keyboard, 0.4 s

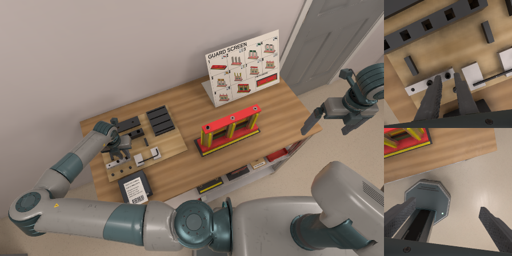R 433 706 352, 0 100 0, 100 0 -1, 128. L -352 1021 388, 0 100 0, 99 0 15, 25. Base. Camera 1084, -3 89 46, 100 3 0

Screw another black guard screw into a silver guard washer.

L> a1 f10
